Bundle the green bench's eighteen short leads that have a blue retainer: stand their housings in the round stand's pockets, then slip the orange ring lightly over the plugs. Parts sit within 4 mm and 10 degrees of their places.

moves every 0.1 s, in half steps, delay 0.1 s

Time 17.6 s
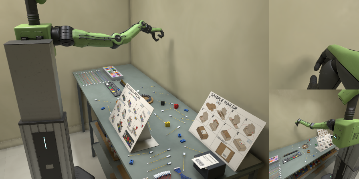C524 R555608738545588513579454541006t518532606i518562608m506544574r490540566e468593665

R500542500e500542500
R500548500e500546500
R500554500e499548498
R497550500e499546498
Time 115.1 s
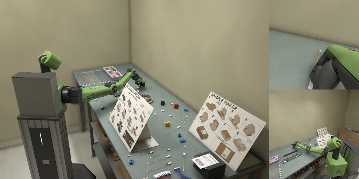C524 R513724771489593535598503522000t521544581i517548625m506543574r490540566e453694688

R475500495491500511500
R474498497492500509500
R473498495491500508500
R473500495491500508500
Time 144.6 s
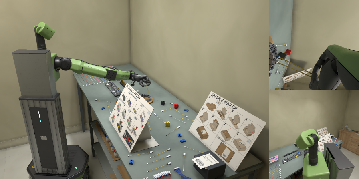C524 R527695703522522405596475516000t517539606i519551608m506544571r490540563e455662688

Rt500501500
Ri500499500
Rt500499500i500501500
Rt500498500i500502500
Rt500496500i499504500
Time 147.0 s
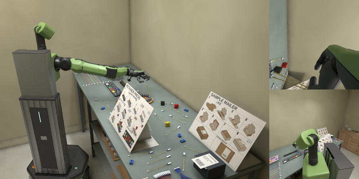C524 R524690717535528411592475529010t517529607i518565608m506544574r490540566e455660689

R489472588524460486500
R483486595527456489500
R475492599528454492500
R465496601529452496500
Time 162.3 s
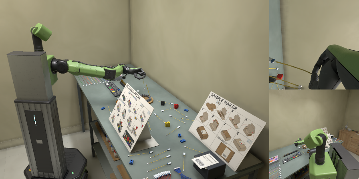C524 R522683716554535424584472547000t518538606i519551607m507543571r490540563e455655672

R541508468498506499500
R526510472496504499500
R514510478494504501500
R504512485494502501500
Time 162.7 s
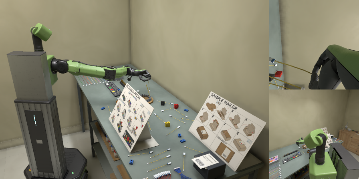C524 R531685709551533421586472544000t518538606i519551607m507543571r490540563e455656672

R496512489494502501500
R490512493
R491510496497500500500
R492506497497500500500
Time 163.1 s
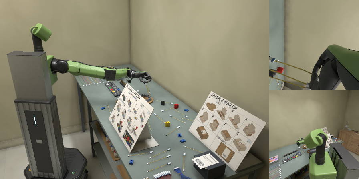C524 R530688706550530419586474543000t518538606i519551607m507543571r490540563e454656671

hold
hold
hold
R498502499498498499500
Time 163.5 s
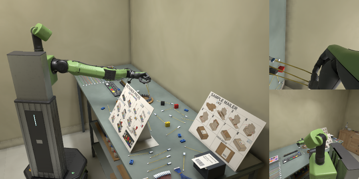C524 R530688706550529418586475544000t518538606i519551607m507543571r490540563e454656671

R500502497496498499500
R501502496496498499500
hold
R501504498
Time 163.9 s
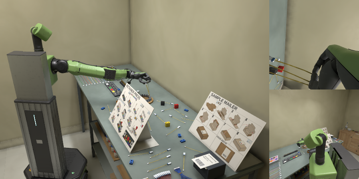C524 R530689706551527418586476545000t518538606i519551607m507543571r490540563e455656671

R503506500
R503508500502498501500
R500506500
R491508498
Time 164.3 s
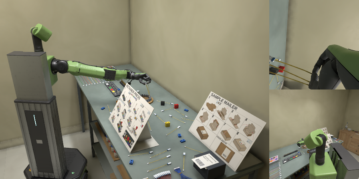C524 R530690705551527418586476546000t518538606i519551607m507543571r490540563e455656671

R481514498
R484514498
R490512497
R493508500
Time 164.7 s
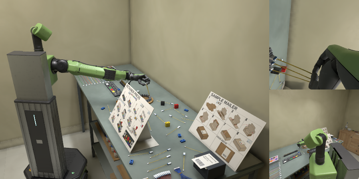C524 R528693705551527419585476546000t518538606i519551607m507543571r490540563e454656670

R496504502499500502500
R496502502
R496502502
R496502502500500500500
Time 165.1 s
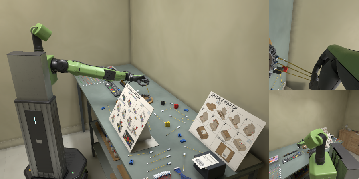C524 R527694705551528419585476546000t518538606i519551607m507543571r490540563e454657670

hold
hold
hold
hold
Rt501500500i500499500
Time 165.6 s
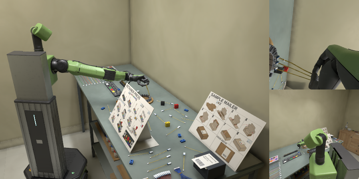C524 R526694705552528419585477546000t518538606i519551607m507543571r490540563e454657670

Rt500498500i500502500
Rt500497500i500503500
Rt499495500i499507500
Rt499490501i498513500m500500502r500500501
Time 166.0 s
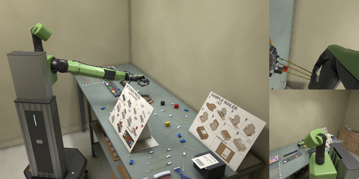C524 R526694705552528419585477546000t518536606i519553607m507543571r490540563e454657670

Rt500493501r500500502
Rm500500502
Rm500500502r500500502
hold
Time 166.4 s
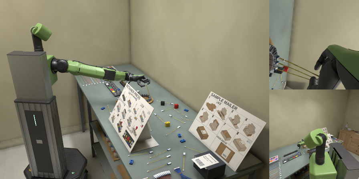C524 R526694705552528419585477546011t518528606i518565607m507543573r490540566e454657670

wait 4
R497500508502498501500
R488500519503494502500
R482500527503492502500
R481498528503492502500
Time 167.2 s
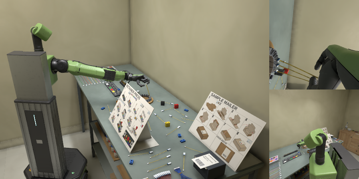C524 R525694708553529421584477548011t518528607i518565607m507543574r490540566e454657670

R479494532503490502500
R474486538504488501500
R473470540504490498500
R476452535501494496500
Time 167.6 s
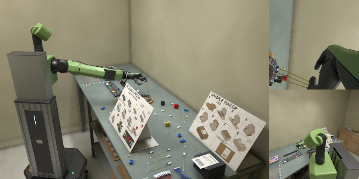C524 R520692715559532426581476554011t518528607i518565607m507543574r490540566e454656670

R485454524499496494500
R493476510498498496500
hold
hold
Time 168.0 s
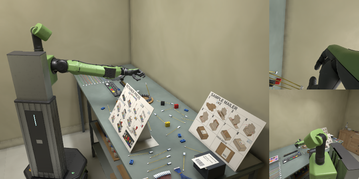C524 R518685720562530427579474556011t518528607i518565607m507543574r490540566e455653672

hold
R500494500
R500480500e500484500
R500464500e500466500
R498452499e500454500
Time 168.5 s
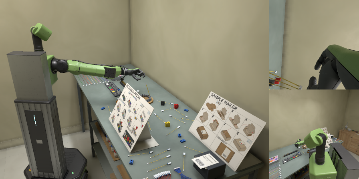C524 R518684720562530427579474556011t518528607i518565607m507543574r490540566e455652672

R498450499e500454500
R498452499e500454500
R498464499e500460500
R498482499
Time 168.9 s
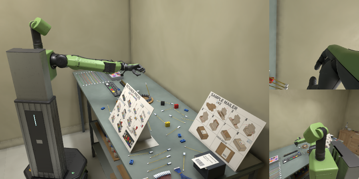C524 R518674720562530427579474556011t518528607i518565607m507543574r490540566e455642672

hold
hold
hold
R500498500
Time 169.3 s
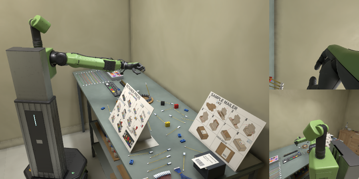C524 R518671719562530427579474556011t518528607i518565607m507543574r490540566e455639672

R500498500
R513508512502490501500
R531522528504478505500
R544538545504464508500
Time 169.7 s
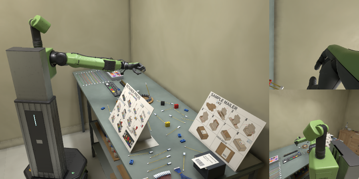C524 R520672721565531430576474560011t518528607i518565607m507543574r490540566e455639672

R548548556505454514500
R544556561507450518500
R536560559507448520500
R525562554505448524500
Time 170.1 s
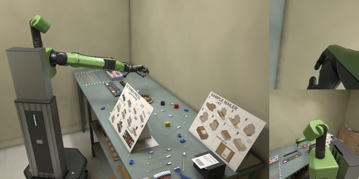C524 R529681732578539451559478578011t518528606i518565607m507543574r490540566e455638671

R512560547505450526500
R500560540504452531500
R490558533502454534500
R480556523501456536500
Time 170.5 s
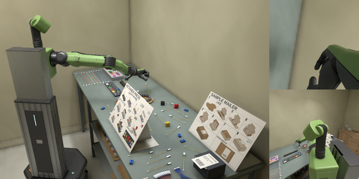C524 R532696744581557486528485595011t518528606i518565607m507543574r490540566e456634672

R472550514501456538500
R462546504500458540500
R455540494497462540500
R449534484496464542500
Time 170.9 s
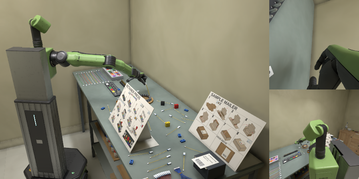C524 R525708747563578508501489599011t518528606i518565607m507543574r490540566e456633673

R442526477495464544500
R438518469492466544500
R437510460491468546500
R435502454489470544500
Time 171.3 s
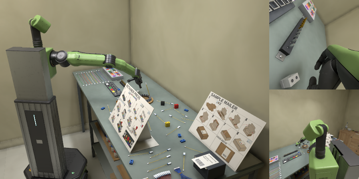C524 R514713743536592516482490598011t518528606i518565607m507543574r490540566e456632674

R436494449488472543500
R444488451488476539500
R456486459490482533500
R471490476493490520500
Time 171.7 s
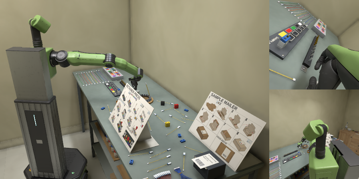C524 R500713732504599513466490593011t518528606i518565607m507543574r490540566e456631675

R487494490497496508500
hold
hold
R487522498498498499500
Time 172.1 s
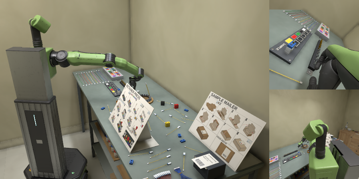C524 R496712729495599510462489592011t518528606i518565607m507543574r490540566e456631675

R475542496494498498500
R474554495494504495500
R482556497496508492500
R490552497497512490500
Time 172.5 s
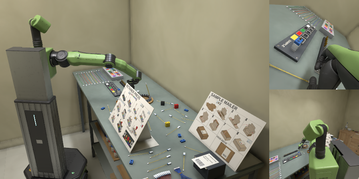C524 R492721728497600506463493593011t518528606i518565607m507543574r490540566e456631674

R496542499499514492500
R497528500500512493500
R500518500502510494500
R500514500501508496500
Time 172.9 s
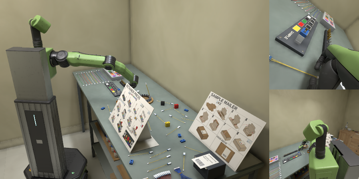C524 R491729728504600506471496596011t518528606i518565607m507543574r490540566e456634671

R498512499500506497500
R500506500
R500506500t500500501
Ri500500501
hold
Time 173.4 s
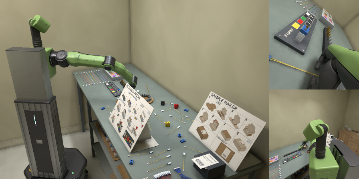C524 R491730727506600505475496597010t517529606i518565607m507543574r490540566e455634670

Rt500504501i500497501
R502504501i500496501
R502502501500498500500i500495500
Rt500503500i500495500
Ri501495500
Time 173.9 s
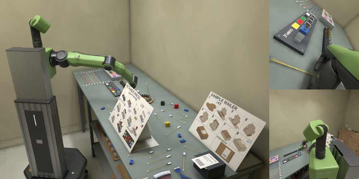C524 R491730728506600505474496596005t518532606i518561607m507543574r490540566e455635671

hold
Rt500502501i500496501
Rt500502501i500496501
Rt500503501i500496501
R501502498t500503500i500496500
